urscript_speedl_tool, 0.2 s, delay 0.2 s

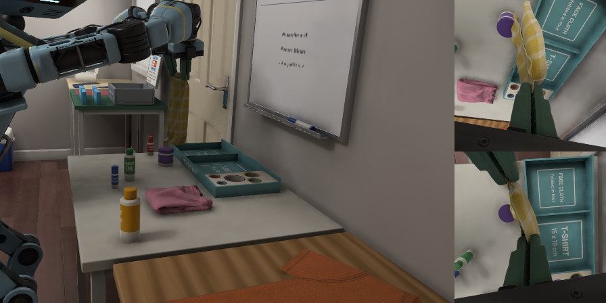R -135 141 1450, -1 96 26, 86 -12 50, 3. L -184 137 1520, 29 94 -20, 85 -15 50, 2. Base. Camera 1248, 2 26 96, 100 -7 0

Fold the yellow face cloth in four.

speedl(in_tool([0.000, 0.000, 0.000, 0.00, 0.00, 0.00]), a=5) # right
rq_move(243) # right
speedl(in_tool([0.000, 0.000, 0.000, 0.00, 0.00, 0.00]), a=5) # left
rq_move(255) # left
set_base([-0.010, 0.031, -0.06])
